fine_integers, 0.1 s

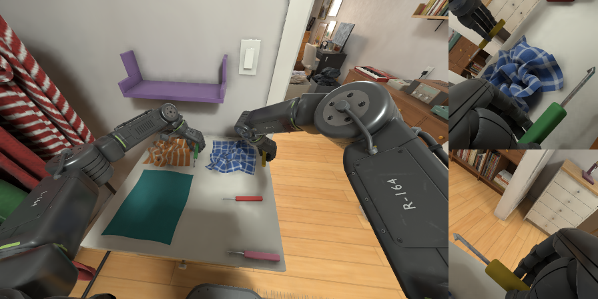R 606 -101 882, 16 0 -99, 0 -100 0, 11, tips 13 28 105, 17 53 105, 3 51 105, -10 50 103, -23 49 92. L 614 197 866, 9 0 -100, 0 100 0, 11, tips 12 -26 105, 17 -50 106, 4 -49 105, -10 -48 103, -24 -46 92. Base. Head 6 43. Camera 138 34 1335, 72 6 -69, 10 -99 2
60555,-10118,88215,-31287,-47,-2450,1123,1313,2818,10466,1719,5259,10521,319,5142,10530,-1023,4954,10259,-2346,4861,9169,61403,19727,86629,-39,30511,14,1118,1244,-2594,10478,1699,-5010,10610,368,-4934,10545,-1036,-4795,10282,-2365,-4572,9170,0,0,0,992,7510

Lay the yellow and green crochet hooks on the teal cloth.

60472,-10216,88193,-31290,-45,-2447,0,1171,4330,9962,1729,4484,10318,340,4784,10405,-1042,4706,10241,-2338,4930,9170,61229,19625,86640,-36,30517,17,0,1101,-4218,9970,1715,-4005,10243,333,-4525,10407,-1068,-4543,10210,-2357,-4568,9171,-19,-5,1,1004,7508
